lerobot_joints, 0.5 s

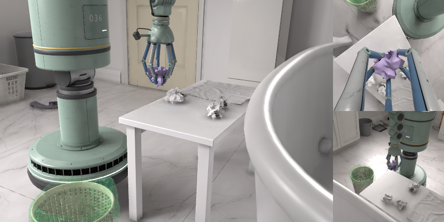R joints -10 23 2 29 27 -1 -113, 367 59 582, -4 0 -100, -6 100 1, 25, tips 0 -18 192, 18 -6 192, 11 15 191, -11 15 191, -18 -6 192. Torso joints 65. Camera 985 -906 856, -49 81 -32, 85 52 1
{"j1.pos": -10.5, "j2.pos": 22.5, "j3.pos": 2.0, "j4.pos": 29.2, "j5.pos": 26.9, "j6.pos": -0.8, "j7.pos": -113.3, "grip.pos": 14, "thumb_x.pos": 0.0, "thumb_y.pos": -18.2, "thumb_z.pos": 191.7, "index_x.pos": 18.0, "index_y.pos": -5.8, "index_z.pos": 191.7, "middle_x.pos": 11.0, "middle_y.pos": 15.2, "middle_z.pos": 191.1, "ring_x.pos": -11.2, "ring_y.pos": 15.4, "ring_z.pos": 191.2, "little_x.pos": -18.4, "little_y.pos": -6.0, "little_z.pos": 191.8, "t1.pos": 64.8}

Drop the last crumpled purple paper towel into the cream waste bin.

{"j1.pos": 10.8, "j2.pos": 22.4, "j3.pos": 3.1, "j4.pos": 30.0, "j5.pos": 23.5, "j6.pos": -1.9, "j7.pos": -112.1, "grip.pos": 14, "thumb_x.pos": 0.0, "thumb_y.pos": -18.2, "thumb_z.pos": 191.7, "index_x.pos": 17.8, "index_y.pos": -5.5, "index_z.pos": 191.6, "middle_x.pos": 11.1, "middle_y.pos": 15.0, "middle_z.pos": 191.0, "ring_x.pos": -11.3, "ring_y.pos": 15.2, "ring_z.pos": 191.2, "little_x.pos": -18.1, "little_y.pos": -5.5, "little_z.pos": 191.6, "t1.pos": 64.8}
